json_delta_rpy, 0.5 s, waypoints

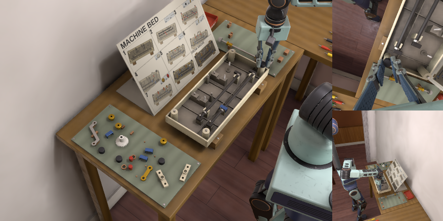R 238 -367 104, 0 0 -100, 92 39 0, 19. Base. Camera 160 663 1093, 25 -56 -79, -92 -40 -1

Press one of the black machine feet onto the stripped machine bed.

{"arm": {"position": {"x": -0.2, "y": 0.0, "z": -15.3}, "rotation": {"roll": 0.0, "pitch": -0.1, "yaw": 0.0}, "grip": 0.00}, "base": {"forward": -0.1, "left": -0.2, "turn_left": 0.0}}
